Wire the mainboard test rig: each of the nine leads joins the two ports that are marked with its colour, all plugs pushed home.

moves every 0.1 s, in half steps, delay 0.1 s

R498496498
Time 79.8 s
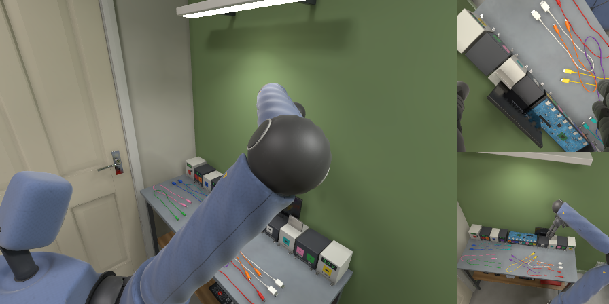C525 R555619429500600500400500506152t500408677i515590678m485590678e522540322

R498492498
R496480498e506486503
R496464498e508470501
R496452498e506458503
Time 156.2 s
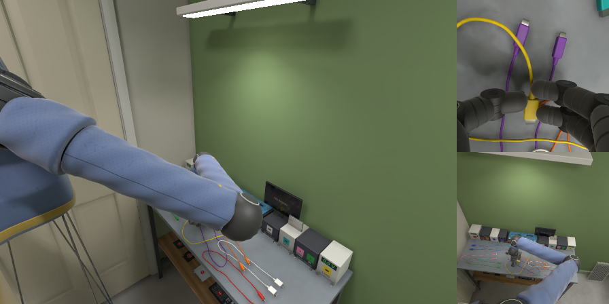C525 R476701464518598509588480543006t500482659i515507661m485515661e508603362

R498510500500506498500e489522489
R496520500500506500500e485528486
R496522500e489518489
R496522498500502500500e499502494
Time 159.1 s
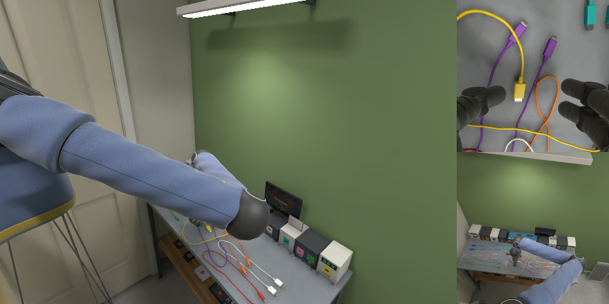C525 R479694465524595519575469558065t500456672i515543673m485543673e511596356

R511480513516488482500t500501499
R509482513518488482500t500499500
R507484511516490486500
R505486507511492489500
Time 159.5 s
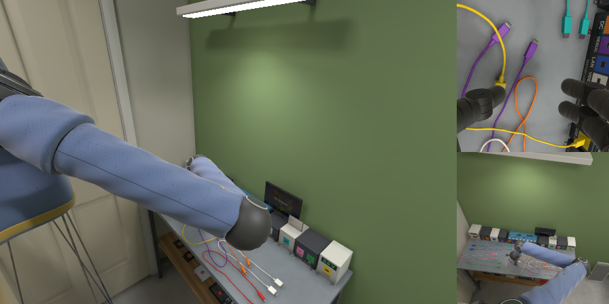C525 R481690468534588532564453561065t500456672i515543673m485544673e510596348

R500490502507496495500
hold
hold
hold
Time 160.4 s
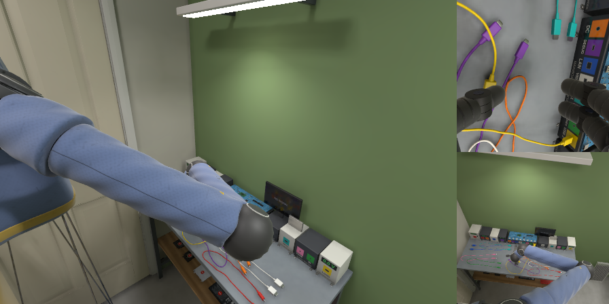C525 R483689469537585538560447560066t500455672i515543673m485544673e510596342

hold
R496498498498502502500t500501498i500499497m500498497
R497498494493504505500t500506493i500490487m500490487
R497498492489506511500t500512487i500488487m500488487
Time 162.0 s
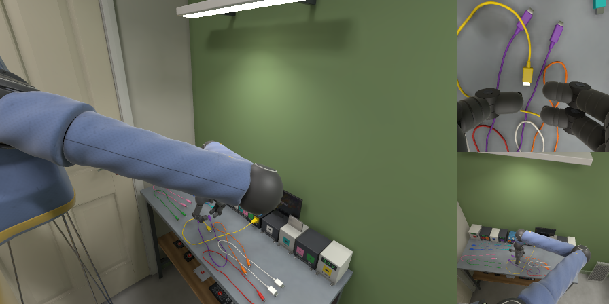C525 R481690460506600504583492556015t500481655i515518657m485518657e518580361

R497496494493504509500m500505503e507476507
hold
hold
R496498500500500502500
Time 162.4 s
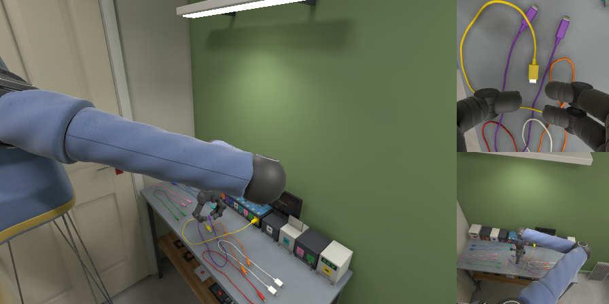C525 R481689458501600500584499554023t500476659i515522660m485522660e519575363

hold
hold
R495512506503500494500e501494508
R491528513505500490500e502490520
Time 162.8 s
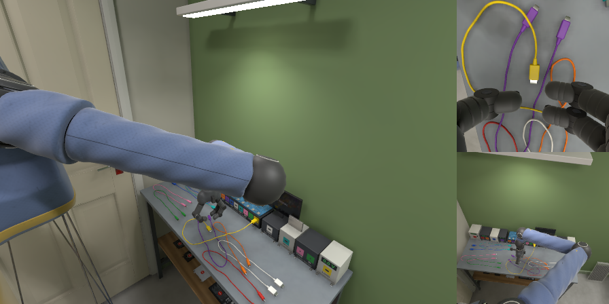C525 R481690458500600501585499553023t500476659i515522660m485522660e519575363

R486542519507500489500e498506522
R486550521507500487500
R486552515507500487500
R489544511507500491500e484544496
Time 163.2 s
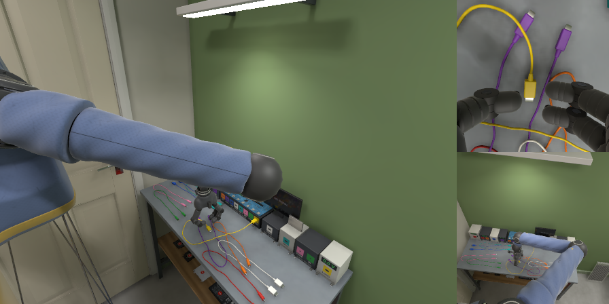C525 R478700463509599505584490553024t500476659i515522660m485522660e518576368

R494536503
R496528502
R498520502
R498514500
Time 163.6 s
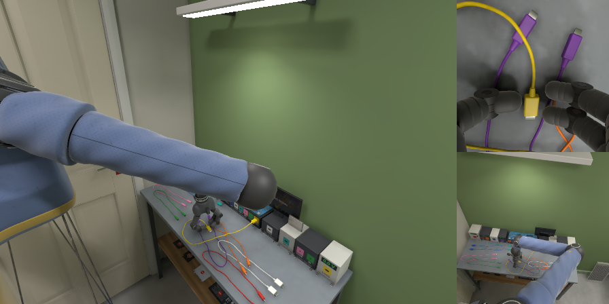C525 R478708464512599507584486553024t500476659i515522660m485522660e516583369

R498508500
Rt500505501i500495500m500495500
hold
Ri500495500m500495500
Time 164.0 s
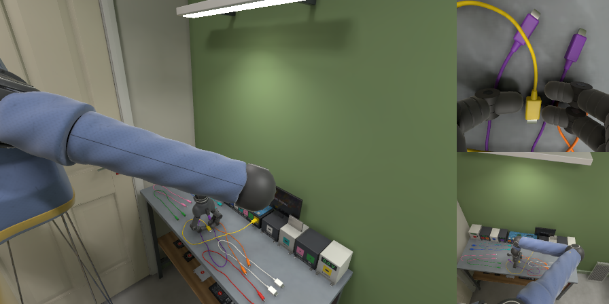C525 R477709464511599507584487553019t500479657i515520660m485520660e516584369

Rt500503502i500495500m500495500
Rt500498502i500495500m500499500
Ri500495500m500501500
Ri500495500
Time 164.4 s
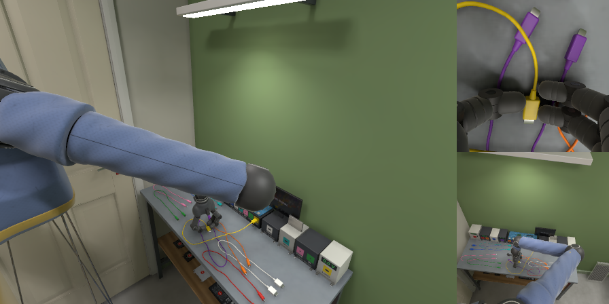C525 R478709464511599507584487553013t500480657i515514660m485517660e516584369

Ri500495500
Ri500495500
Ri500494500
Ri500498500
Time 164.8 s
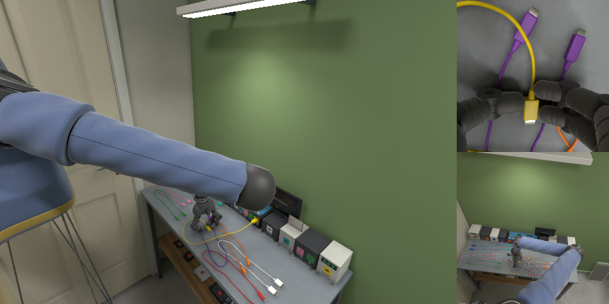C525 R478709464511599507584487553012t500480657i515509661m485518660e516584369

Rt500507498i500494496m500493497
Rt500515494i500488492m500487494
Rt500520489i500483488m500482490
Rt500520489
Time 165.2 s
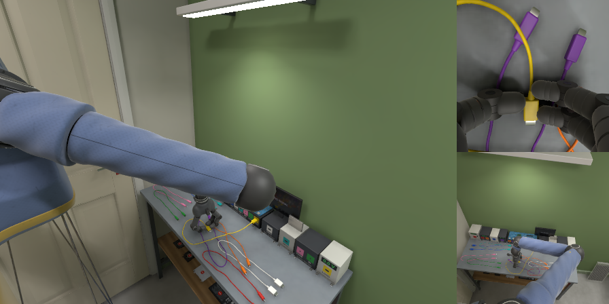C525 R477709464511599507584487553008t500481657i515507660m485515659e516584369

Rt500520489m500484492
Ri500484490
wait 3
R500494500
R500482500
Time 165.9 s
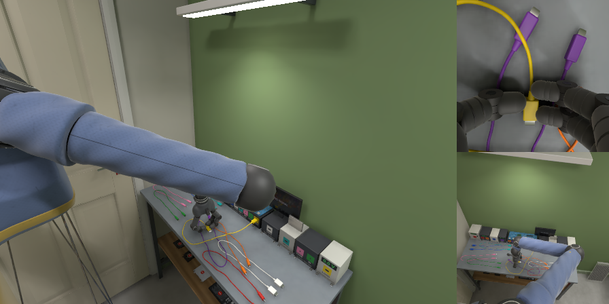C525 R477709464511599507584487553007t500481657i515507659m485514659e516584369

R500470500
R498458500500496500500t500521488i500482490m500483491
R496442498498488502500
R496426498498482502500e515456495
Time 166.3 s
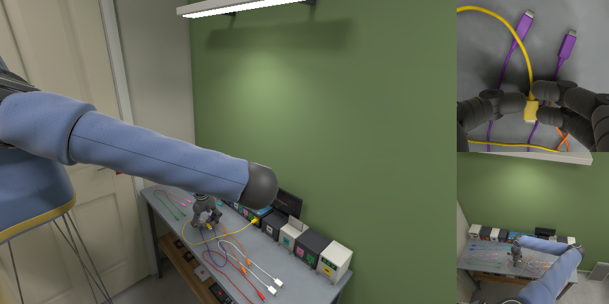C525 R478704464511599508583486554007t500482658i515507660m485515659e517582368

R498416500496478504500
R502414498496476504500e519438496
R516418486494470503500e518436482
R533426471494464503500e516438457
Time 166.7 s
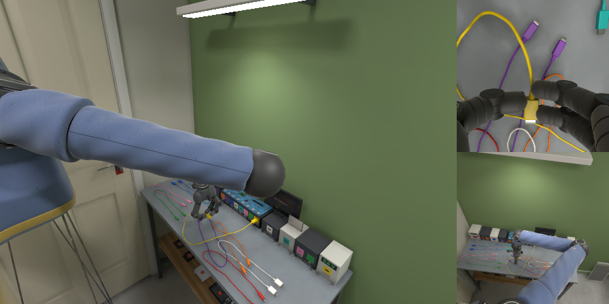C525 R478687463508599507574489567007t500482658i515507661m485515660e520571367

R557450454496464504500e513442431
R573476439498464502500e507456412
R581492432498464502500e502468402
R583500432498464500500
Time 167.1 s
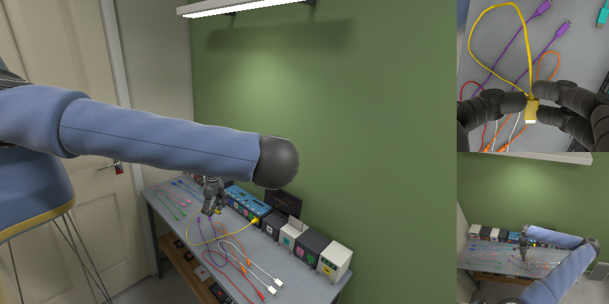C525 R490676454505600506553492584007t500482658i515507661m485515660e523559353

R583502434500466500500
R581502432500466500500
R583500432500464498500e488480420
R583500432498464498500e489476431
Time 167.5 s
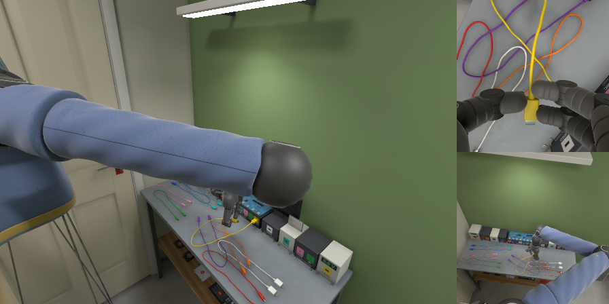C525 R508677439502600507529493595006t500482658i515507661m485515660e521555334

R583500432498466498500e485492432
R583502432500466498500e483496434
R582502430500464500500
R583500432498464498500
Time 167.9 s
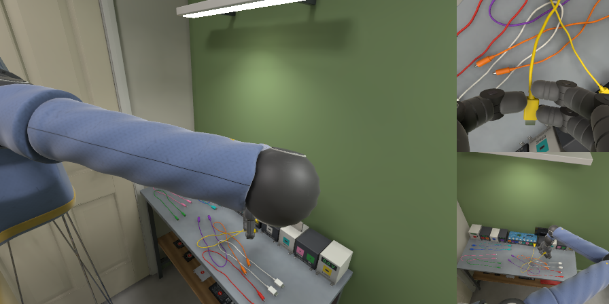C525 R530678422501600507500493600006t500482658i515507661m485515660e518551316

R583500432498466498500
R581500434500466498500
R583500432500466498500
R583500432500464498500e494490481
